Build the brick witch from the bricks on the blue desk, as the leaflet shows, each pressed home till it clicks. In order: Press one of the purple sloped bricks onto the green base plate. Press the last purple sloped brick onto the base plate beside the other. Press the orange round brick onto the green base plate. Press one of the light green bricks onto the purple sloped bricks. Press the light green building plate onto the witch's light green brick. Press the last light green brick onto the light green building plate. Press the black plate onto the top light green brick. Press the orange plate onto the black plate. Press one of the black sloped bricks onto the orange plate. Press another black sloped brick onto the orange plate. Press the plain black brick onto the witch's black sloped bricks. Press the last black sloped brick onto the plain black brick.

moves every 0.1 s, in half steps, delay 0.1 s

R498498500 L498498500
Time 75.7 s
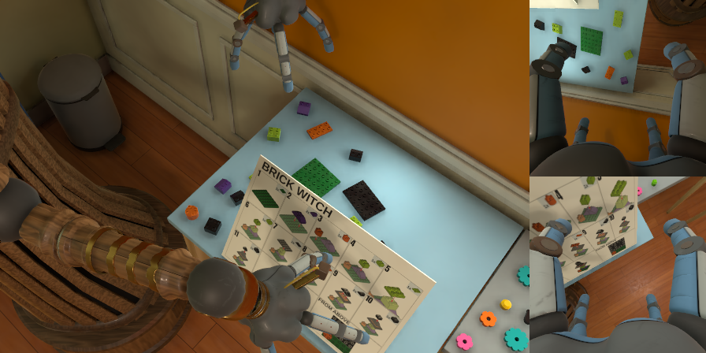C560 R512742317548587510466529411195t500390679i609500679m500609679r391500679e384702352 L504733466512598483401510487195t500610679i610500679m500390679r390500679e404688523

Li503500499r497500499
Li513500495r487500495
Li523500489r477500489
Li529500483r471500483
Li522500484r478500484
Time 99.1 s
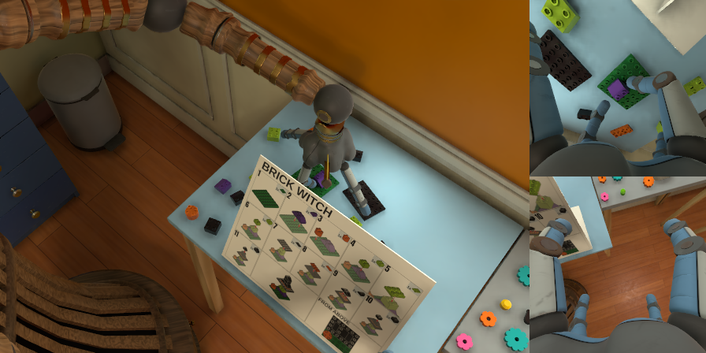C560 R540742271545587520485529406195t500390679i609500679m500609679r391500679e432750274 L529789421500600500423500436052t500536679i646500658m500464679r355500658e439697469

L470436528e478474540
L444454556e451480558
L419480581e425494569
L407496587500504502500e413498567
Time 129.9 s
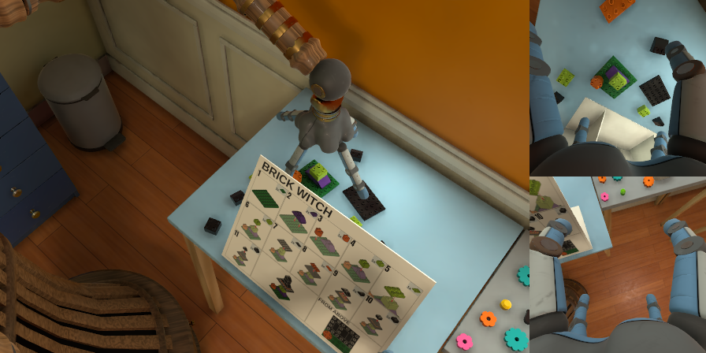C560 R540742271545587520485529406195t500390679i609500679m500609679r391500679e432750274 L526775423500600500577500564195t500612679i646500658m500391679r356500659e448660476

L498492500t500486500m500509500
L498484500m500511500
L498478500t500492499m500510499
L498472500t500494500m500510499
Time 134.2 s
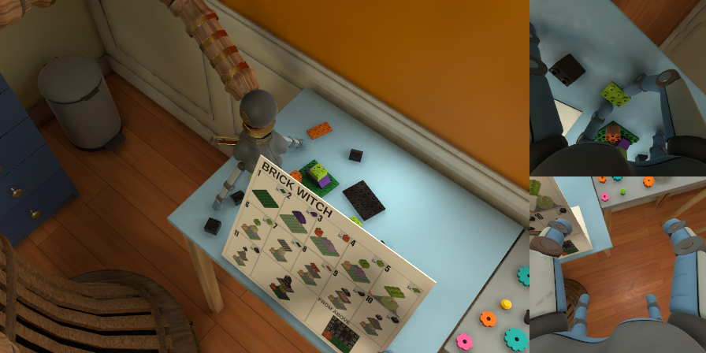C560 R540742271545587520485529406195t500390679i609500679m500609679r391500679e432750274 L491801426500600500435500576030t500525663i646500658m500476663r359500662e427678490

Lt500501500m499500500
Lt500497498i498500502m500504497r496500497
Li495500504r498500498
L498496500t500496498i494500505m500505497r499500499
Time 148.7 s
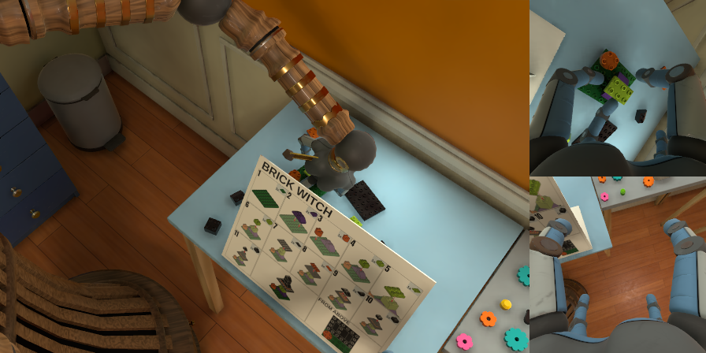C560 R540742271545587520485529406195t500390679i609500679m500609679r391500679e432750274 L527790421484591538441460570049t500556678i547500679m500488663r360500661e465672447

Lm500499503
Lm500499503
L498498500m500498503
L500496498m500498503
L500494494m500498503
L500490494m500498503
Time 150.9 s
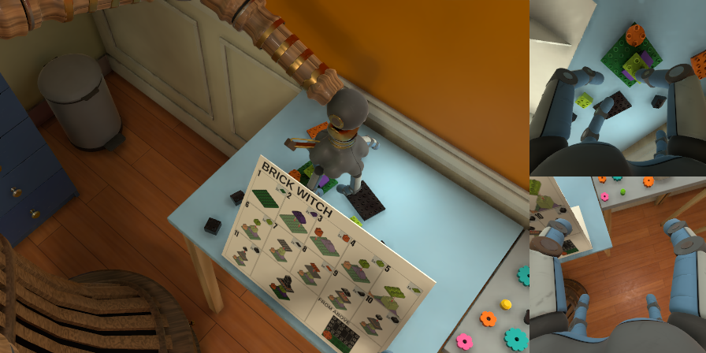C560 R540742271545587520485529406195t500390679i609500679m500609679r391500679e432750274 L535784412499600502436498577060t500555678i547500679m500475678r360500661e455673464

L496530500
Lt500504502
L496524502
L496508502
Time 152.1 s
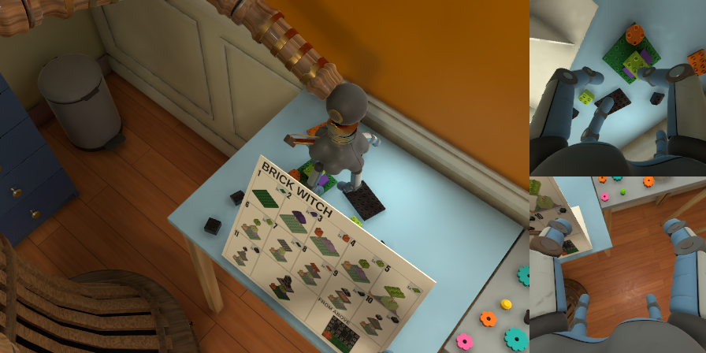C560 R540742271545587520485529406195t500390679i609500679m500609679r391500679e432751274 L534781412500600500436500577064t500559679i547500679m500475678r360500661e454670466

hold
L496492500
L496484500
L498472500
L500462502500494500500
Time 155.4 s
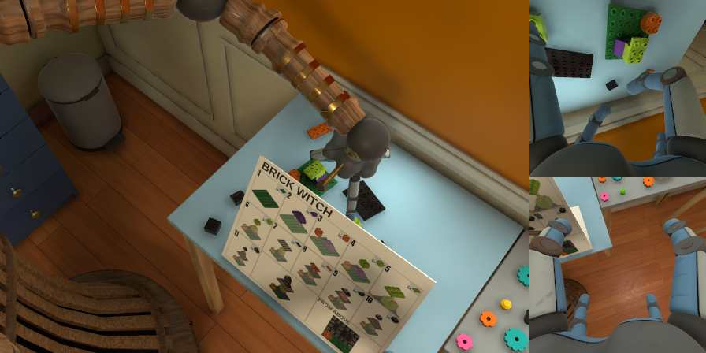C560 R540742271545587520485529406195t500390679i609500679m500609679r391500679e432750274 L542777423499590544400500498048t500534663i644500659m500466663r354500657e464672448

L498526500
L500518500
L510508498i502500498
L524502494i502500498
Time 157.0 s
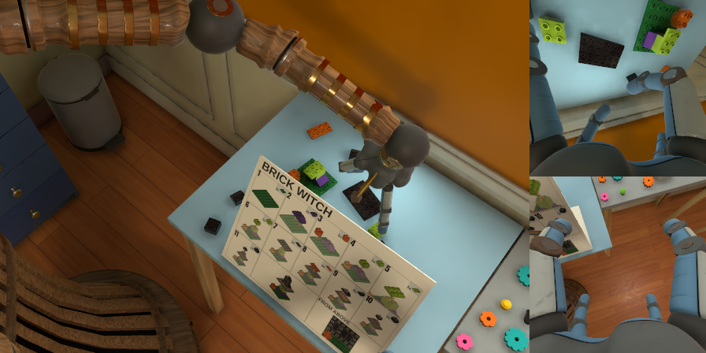C560 R540742271545587520485529406195t500390679i609500679m500609679r391500679e432750274 L558773411496593537401500490048t500534663i646500657m500466663r354500657e471673430

L507544404458442486500e498540462
L505548408458444484500e488544486
L503554424468458484500i500500501e486544490
L502558446478472486500e490542484
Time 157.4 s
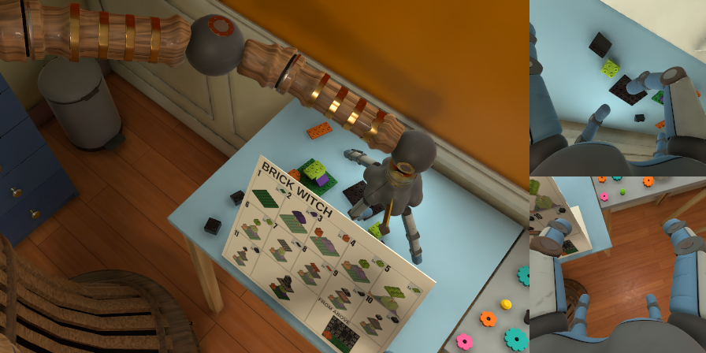C560 R540742271545587520485529406195t500390679i609500679m500609679r391500679e432750274 L560786388497600505415500448048t500534663i646500657m500466663r354500657e470683423

L498548470488486492500i500500501
L498534492
L498516502
hold
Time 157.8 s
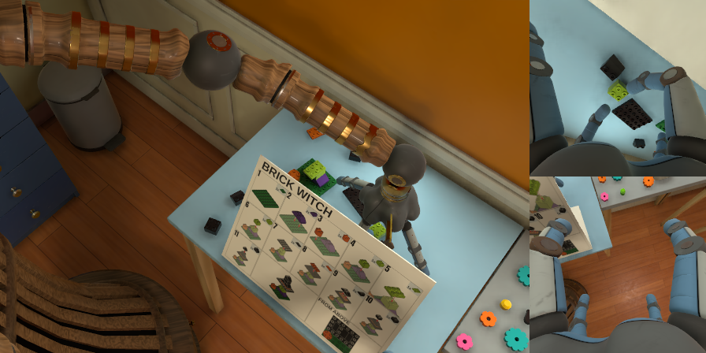C560 R540742271545587520485529406195t500390679i609500679m500609679r391500679e432750274 L560794384500600500418500443048t500534663i645500659m500466663r354500657e469687420

hold
hold
L496498500
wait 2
L494498500
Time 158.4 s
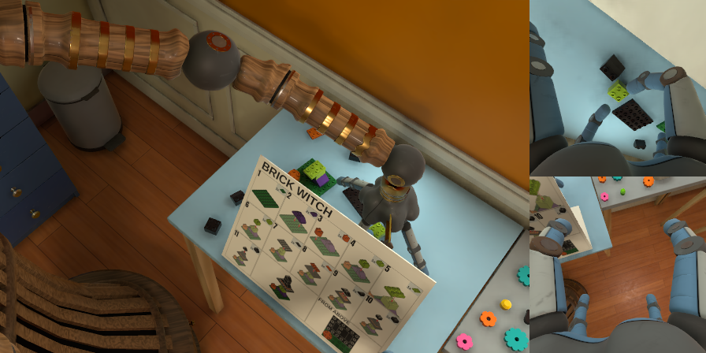C560 R540742271545587520485529406195t500390679i609500679m500609679r391500679e432750274 L560794384500600500418500443048t500534663i644500659m500466663r354500657e468687420

hold
hold
hold
L498506502t500495500m500505500
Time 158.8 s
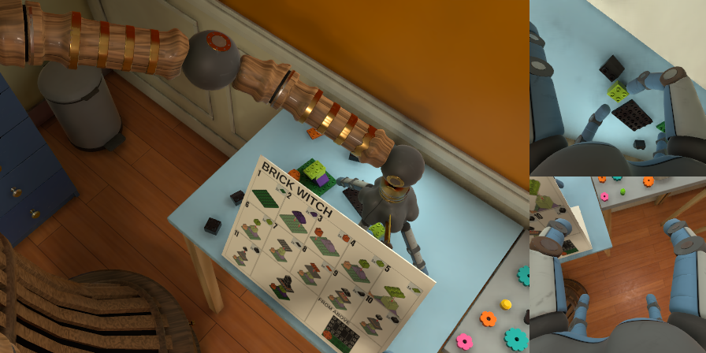C560 R540742271545587520485529406195t500390679i609500679m500609679r391500679e432750274 L560794384500600500418500443048t500534663i644500659m500466663r354500657e468688421

L496514502
L496518502
L498516504t500498500m500505500
L496510502t500494500m500505500
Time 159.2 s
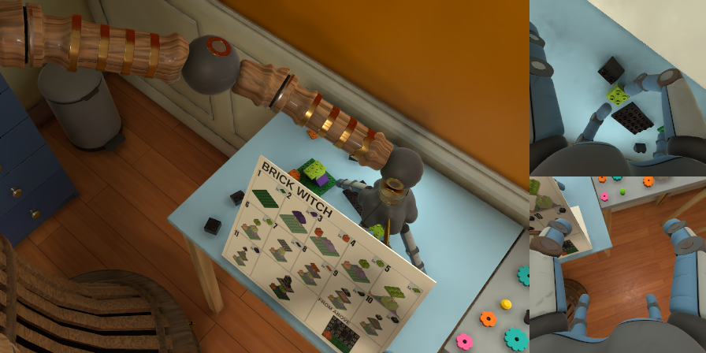C560 R540742271545587520485529406195t500390679i609500679m500609679r391500679e432750274 L560797384500600500418500443039t500529663i644500659m500471663r354500657e468689418

L496504500m500505500
Lt500495500m500505500
Lt500501500m500501500
Lt500495496i500501500m500509494r503500503
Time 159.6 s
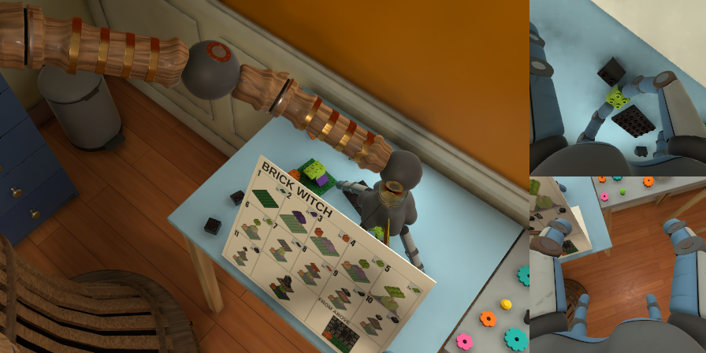C560 R540742271545587520485529406195t500390679i609500679m500609679r391500679e432750274 L560799384500600500418500443029t500524663i644500659m500475663r354500657e468690417

L496496502t500488491i496500503m500518486r506500505
L496484502t500483488i492500506m500524481r508500506
L494468506t500485489i491500507m500522483r508500506
L486456530500498500500t500485489i494500504m500523483r508500506
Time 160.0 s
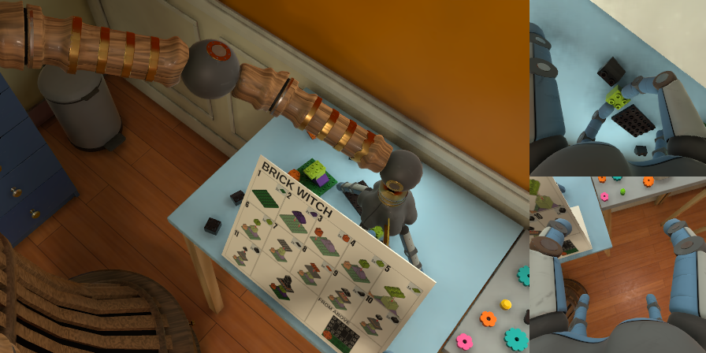C560 R540742271545587520485529406195t500390679i609500679m500609679r391500679e432750274 L560798384500600500418500443025t500523661i637500665m500477661r360500662e468689418

L479450562i498500501r508500505
L469454592498496500500i500501500r508500505e479480602
L459462608498494500500i503500498r508500505e467484610
L445464606500494502500i503500498r508500505e453488610
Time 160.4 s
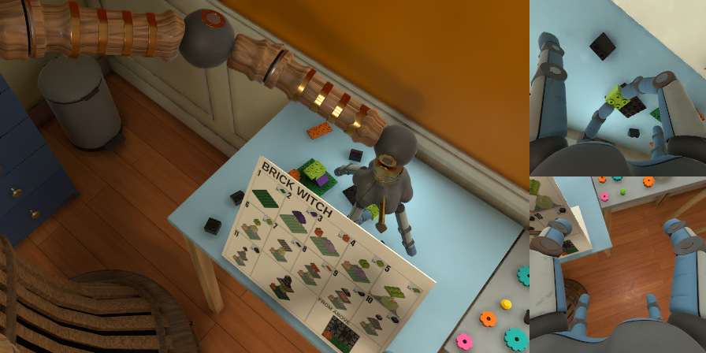C560 R540742271545587520485529406195t500390679i609500679m500609679r391500679e432750274 L555787399501600500419501441025t500522661i626500673m500477661r371500669e462685444

L429464595500494502500r508500504e447490608
L411464575500494502500r508500504e437490607
L399468559r507500504e431492599
L404482545498496502500e435498579
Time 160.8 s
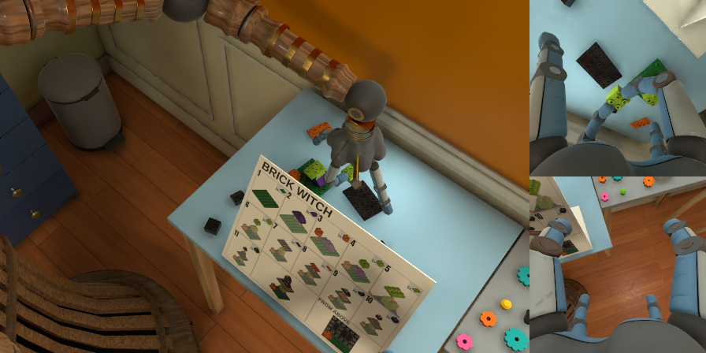C560 R540742271545587520485529406195t500390679i609500679m500609679r391500679e432750274 L539780417501600500422501437025t500522661i626500673m500477661r380500675e447682469

L418500533
L452518516
L484528506
L498518500
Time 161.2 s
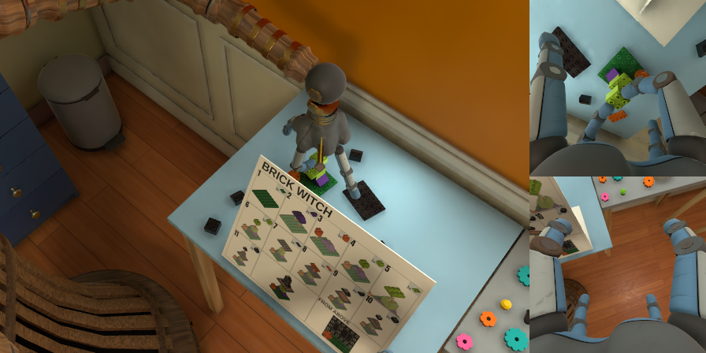C560 R540742271545587520485529406195t500390679i609500679m500609679r391500679e432750274 L525780423501600499423501436025t500522661i626500673m500477661r384500677e439684478

hold
hold
hold
L498506500500498502500
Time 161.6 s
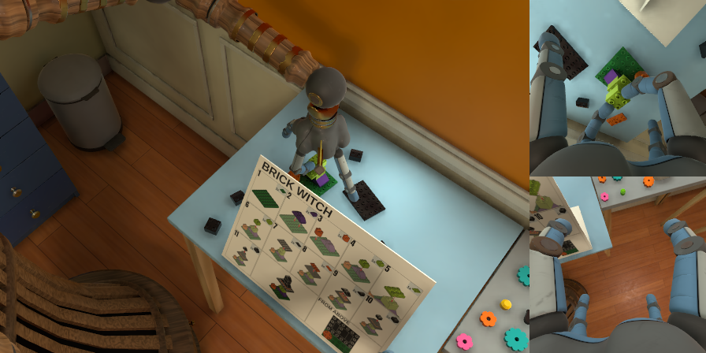C560 R540742271545587520485529406195t500390679i609500679m500609679r391500679e432750274 L525782423500600500423500436025t500522661i626500673m500477661r384500677e439685477

L500512500
L500512500
L498506500
L498504500
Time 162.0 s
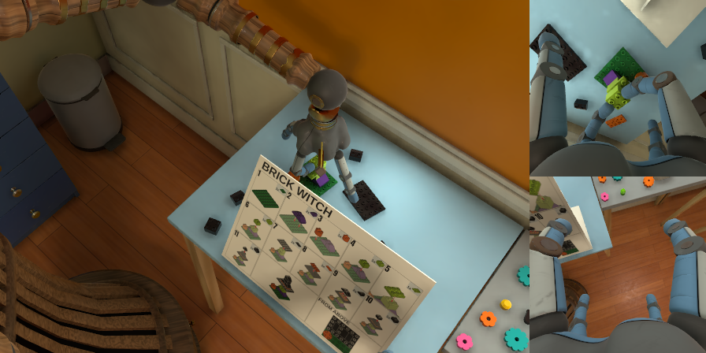C560 R540742271545587520485529406195t500390679i609500679m500609679r391500679e432750274 L525785423499600499423499436025t500522661i626500673m500477661r384500677e439686476

L498504500
L498506500
L498510500
L498516500
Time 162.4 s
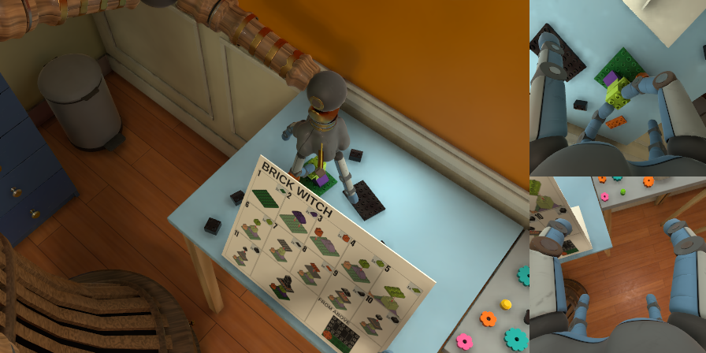C560 R540742271545587520485529406195t500390679i609500679m500609679r391500679e432750274 L525785423499600500423499436025t500522661i626500673m500477661r384500677e439687475

L498518500
Le506502494
hold
L496504500
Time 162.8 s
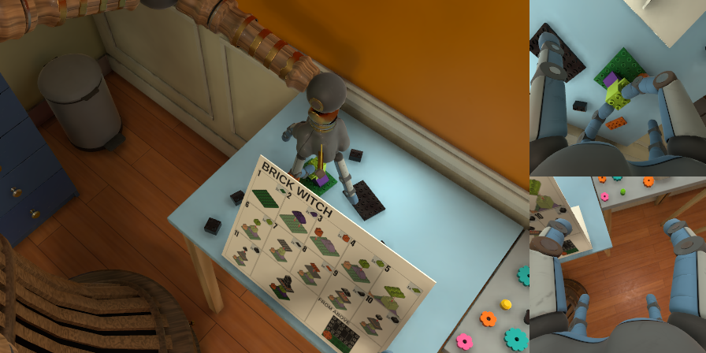C560 R540742271545587520485529406195t500390679i609500679m500609679r391500679e432750274 L525787423500600500423499436026t500523661i626500673m500477661r384500677e440687475

L496498500
hold
L496498500
hold
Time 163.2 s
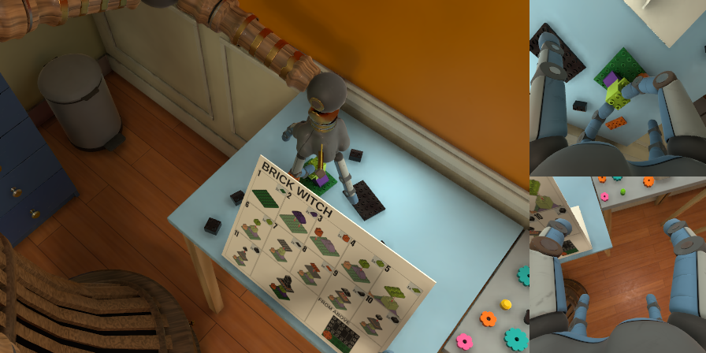C560 R540742271545587520485529406195t500390679i609500679m500609679r391500679e432750274 L525786423499600500423499436025t500522661i626500673m500477661r384500677e439687476

L498498498
hold
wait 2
L500498500
hold
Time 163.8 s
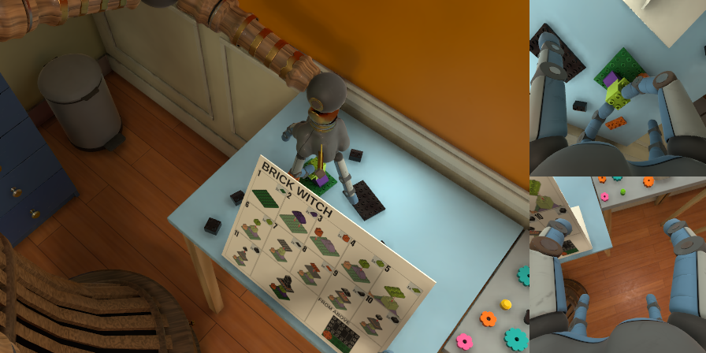C560 R540742271545587520485529406195t500390679i609500679m500609679r391500679e432750274 L525786423499600500423499436025t500522661i626500673m500477661r384500677e439687475

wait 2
Lt500492495i502500499m500513492
Lt500501500i501500500m500501500
Lm500499500
Lt500502500m500498500
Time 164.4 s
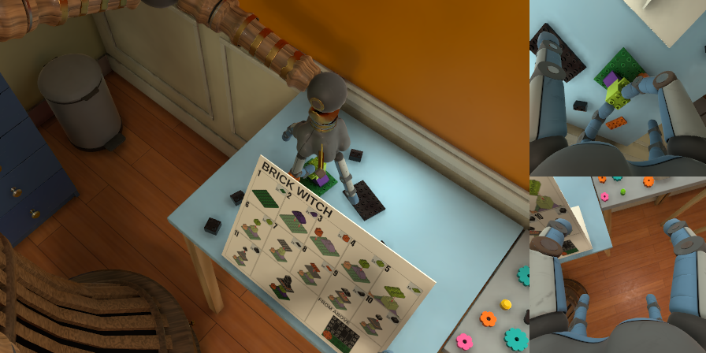C560 R540742271545587520485529406195t500390679i609500679m500609679r391500679e432750274 L525786423499600500423499436029t500524662i626500673m500476662r384500677e440687475

Lt500502500m500498500
Lt500503500i502500499m500497500r498500499
Lt500508500i509500494m500491500r487500493
Lt500507501i512500492m500492501r483500491
Lt500505501i508500494r483500490
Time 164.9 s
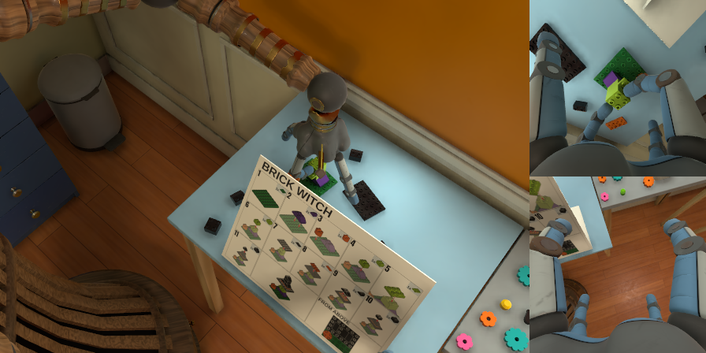C560 R540742271545587520485529406195t500390679i609500679m500609679r391500679e432750274 L525786423499600500423499436037t500529662i628500671m500472662r380500675e440687475

Li510500491r485500489
Li509500492r489500491
Li510500492r491500493
L498496498
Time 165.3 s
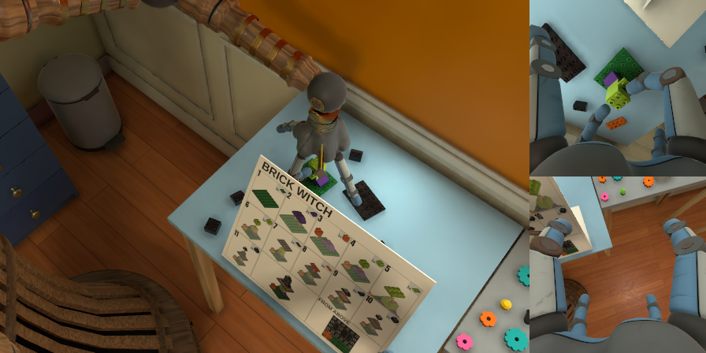C560 R540742271545587520485529406195t500390679i609500679m500609679r391500679e432750274 L525786423499600500423499436047t500533663i637500665m500467663r359500661e440687475

L498494498i508500493r497500498
L498486500r499500499
L498472500
L508460494500502500500
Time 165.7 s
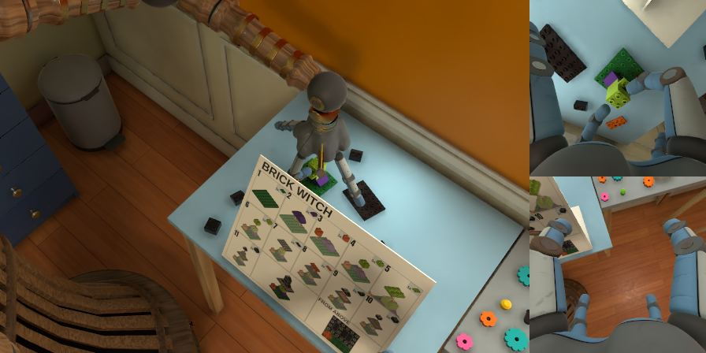C560 R540742271545587520485529406195t500390679i609500679m500609679r391500679e432750274 L525784423499600500423499436047t500533663i644500659m500467663r355500659e439685476

L528456484500508500500r497500497e534474480
L536470478500508500500
L528496482
L514510488
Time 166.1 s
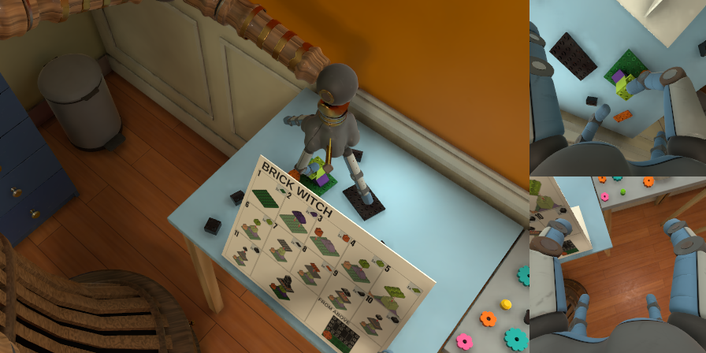C560 R540742271545587520485529406195t500390679i609500679m500609679r391500679e432750274 L531777420499600500421499439047t500533663i644500659m500467663r356500660e445682472

L504506496
hold
hold
hold
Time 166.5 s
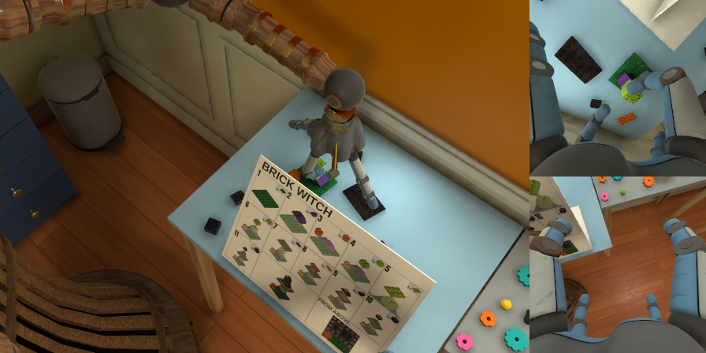C560 R540742271545587520485529406195t500390679i609500679m500609679r391500679e432750274 L533779419499600500421499439047t500533663i644500659m500467663r356500660e446682471

hold
L498484498t500502502m500497504
L502470496t500506509m500492511
L522472486502504500500t500512515m500490513
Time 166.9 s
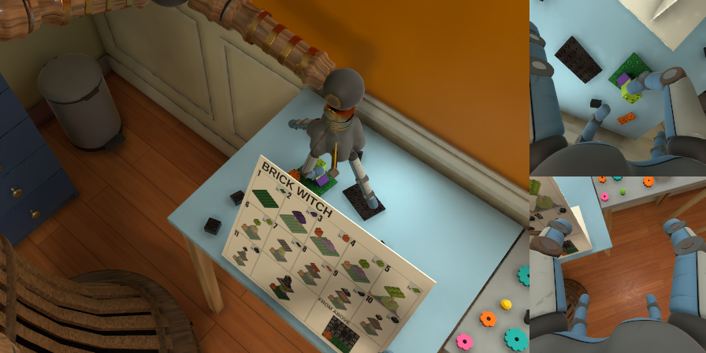C560 R540742271545587520485529406195t500390679i609500679m500609679r391500679e432750274 L533777419499600500421499439051t500535664i644500659m500464665r356500660e446681472

L544488472502508500500t500511512m500489511
L568520457500512500500e559502419
L582552449500514498500e565516393
L572568455500514498500e557528387
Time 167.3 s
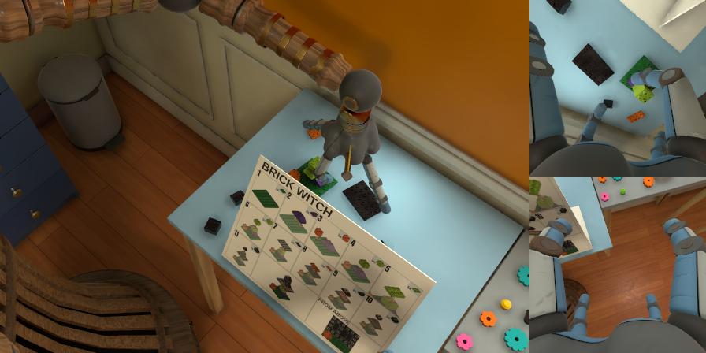C560 R540742271545587519485529406195t500390679i609500679m500609679r391500679e432750274 L545778412499600500417499445075t500547678i644500659m500452679r356500660e457682456

L552568466500512498500
L526554484t500502500
L504538496
L498518504
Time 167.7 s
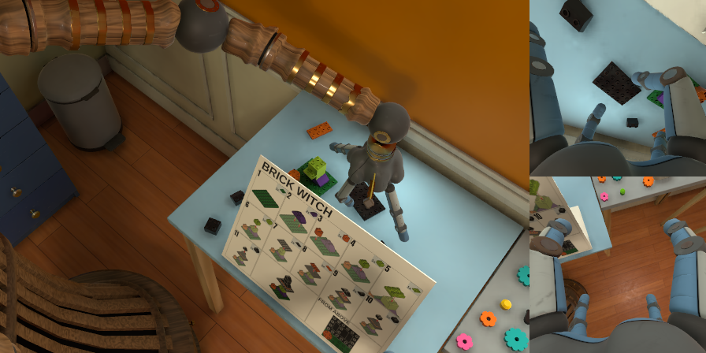C560 R540742271545587520485529406195t500390679i609500679m500609679r391500679e432750274 L554792405498600500413498450077t500548678i644500659m500452679r356500660e462687441

hold
hold
hold
L498510500t500498500m500503500r498500498
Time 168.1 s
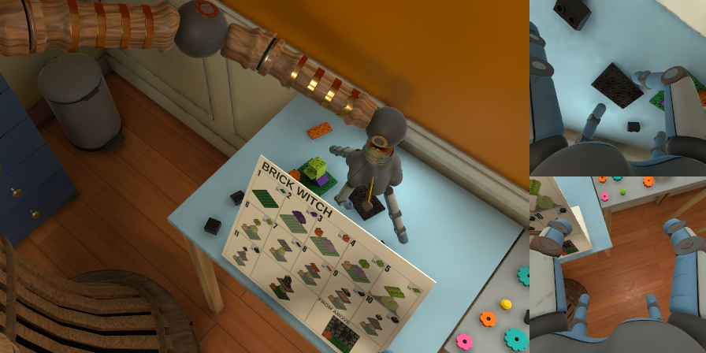C560 R540742271545587520485529406195t500390679i609500679m500609679r391500679e432750274 L554793406499600500413499450078t500549679i644500659m500452679r356500660e462688441

L496520500t500496499m500505497
L496520500t500496498m500505496
L498510500t500496497m500505494
L498504500t500494493m500505493
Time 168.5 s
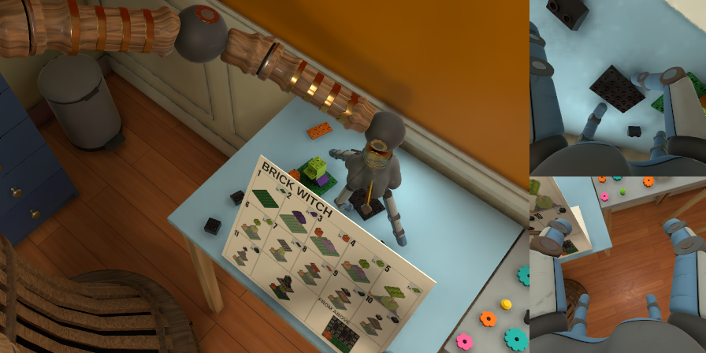C560 R540742271545587520485529406195t500390679i609500679m500609679r391500679e432750274 L554797406499600500413499450069t500545678i644500659m500456676r357500660e462690439

L496502500m500505493
L496504500t500496494m500505493
L498504502t500495493m500505494
L498502502m500505496
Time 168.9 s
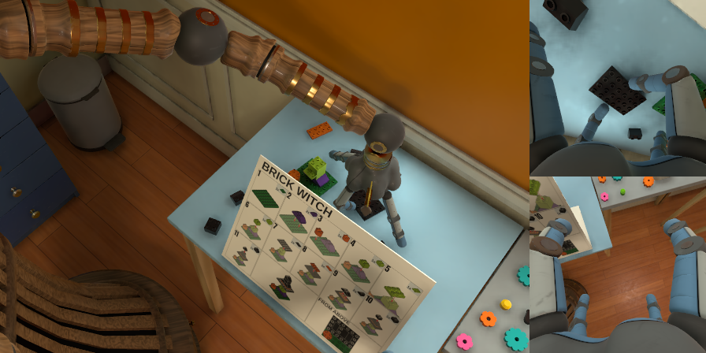C560 R540742271545587520485529406195t500390679i609500679m500609679r391500679e432750274 L555798406500600500413499450054t500538669i644500659m500464666r357500661e462691438

L496502500t500497496m500504498
L496502500t500498498m500504499
L496504500t500499501i501500499m500503497
Lt500495499i498500501m500509494r501500500
